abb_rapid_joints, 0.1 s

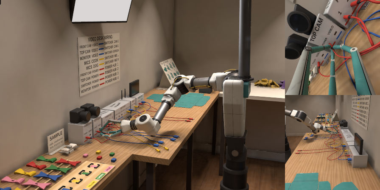R joints 84 28 -125 95 -8 -66 -56, 783 -66 38, 95 0 -31, -31 0 -95, 7, tips 0 -13 200, 7 5 200, -7 5 200. Torso joints 341. Base. Camera -145 1704 717, 35 -91 -22, -93 -36 0
MoveAbsJ [84.4,27.9,-125.0,94.8,-7.7,-66.2,-56.4], vmax, fine, tool0;
g_MoveTo 6.6;
Set_thumb [0.0,-12.7,200.4];
Set_index [6.9,4.5,199.9];
Set_middle [-6.5,4.8,199.9];
Set_torso [341.5];
Set_base [0.0,0.0,0.0];

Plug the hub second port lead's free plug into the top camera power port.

MoveAbsJ [84.5,27.9,-125.0,94.6,-7.6,-66.0,-56.4], vmax, fine, tool0;
g_MoveTo 0.0;
Set_thumb [0.0,-8.3,199.1];
Set_index [2.2,0.4,199.3];
Set_middle [-3.4,0.0,199.3];
